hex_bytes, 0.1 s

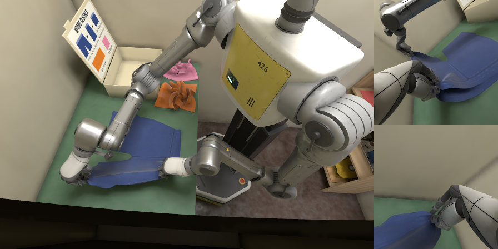R -368 722 167, -10 99 -5, -65 -10 -75, 0, tips 17 42 133, 24 56 135, 3 50 134, -11 50 131. L -38 774 215, -12 99 -5, 99 12 -13, 0, tips 20 -55 130, 26 -70 135, 7 -68 134, -11 -67 132. Base. Camera 1654, 3 87 50, 100 -3 0

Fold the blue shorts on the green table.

7B67B479F7F27F980CFFF80080080080080080080080080080080080083C7F27C28107E780DFFF800800800800800800800800800800800800800800800
